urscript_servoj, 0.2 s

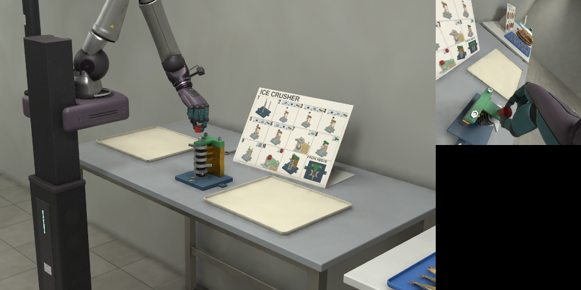R joints 48 27 22 134 90 -42 -36, 318 -240 198, 0 1 -100, -1 -100 -1, 9, tips 15 30 124, 15 63 125, 7 45 62, -10 42 56, -22 42 51. Torso joints 861. Base. Camera -1142 -1862 813, 66 69 -30, 72 -69 0
servoj([0.8343, 0.4745, 0.3877, 2.3323, 1.5654, -0.7246, -0.6325])
rq_move(230)
set_thumb([0.015, 0.030, 0.124])
set_index([0.015, 0.063, 0.125])
set_middle([0.007, 0.045, 0.062])
set_ring([-0.010, 0.042, 0.056])
set_little([-0.022, 0.042, 0.051])
set_torso([0.861])
set_base([0.000, 0.000, 0.0000])

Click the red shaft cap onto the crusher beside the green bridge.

servoj([0.8457, 0.4954, 0.3665, 2.3208, 1.5218, -0.7139, -0.6165])
rq_move(255)
set_thumb([0.017, 0.049, 0.118])
set_index([0.018, 0.045, 0.119])
set_little([-0.022, 0.041, 0.051])
set_base([0.000, 0.000, -0.0004])
